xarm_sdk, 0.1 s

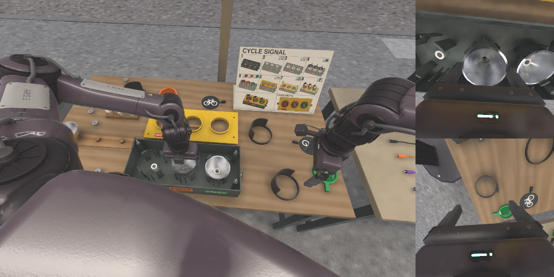R 461 -136 231, 0 0 -100, 98 18 0, 110. L 337 258 95, 0 0 -100, 39 -92 0, 98. Base. Camera 117 34 746, 47 25 -85, 47 -88 0
right.set_servo_cartesian([461.1, -135.8, 230.6, 179.8, -0.2, 100.6])
right.set_gripper_position(850)
left.set_servo_cartesian([336.6, 257.5, 94.9, -180.0, 0.0, 23.1])
left.set_gripper_position(760)
base.move(0.0, 0.0, 0.0)

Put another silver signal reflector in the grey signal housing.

right.set_servo_cartesian([461.2, -136.0, 230.5, 179.8, -0.2, 100.6])
left.set_servo_cartesian([336.8, 257.7, 90.1, -180.0, 0.0, 23.1])
left.set_gripper_position(734)
